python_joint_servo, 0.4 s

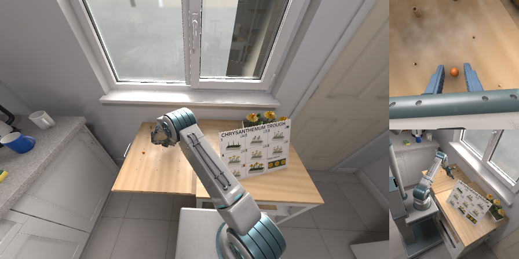R joints -38 63 5 82 -68 37 117, 623 342 0, 53 -20 -82, -35 -94 0, 34. Torso joints 536. Base. Head 3 46. Camera 4 154 769, 70 3 -72, 5 -100 0
arm.servo_j([-0.662, 1.095, 0.082, 1.433, -1.189, 0.638, 2.046])
arm.gripper.move(0.034)
torso.move(0.536)
base.move(0.000, 0.000, 0.000)
head.move(0.049, 0.798)

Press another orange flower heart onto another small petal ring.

arm.servo_j([-0.662, 1.096, 0.082, 1.431, -1.189, 0.639, 2.044])
arm.gripper.move(0.028)
